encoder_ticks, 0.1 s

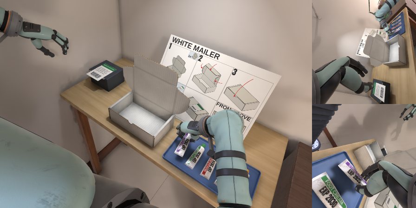R joints 20 24 -11 97 83 -94 -40, 466 -175 828, 24 -3 -97, 12 99 0, 20, tips 13 23 104, 18 55 105, 3 56 104. L joints 19 26 23 133 102 -124 12, 417 277 1055, 38 -1 -93, -60 76 -25, 26, tips 13 -20 104, 18 -59 105, 4 -58 105. Torso joints 290. Base. Camera 38 -202 1384, 67 24 -70, 40 -91 7
2280,2316,1926,3147,2988,984,1594,20,13,23,104,18,55,105,3,56,104,2269,2344,2308,3563,3204,641,2180,26,13,-20,104,18,-59,105,4,-58,105,290,0,0,2048

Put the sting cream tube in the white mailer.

2309,2334,1919,3217,3021,922,1713,5,14,35,101,18,47,102,3,54,104,2269,2345,2308,3563,3205,641,2181,27,13,-20,104,18,-59,105,4,-58,105,290,0,0,2048
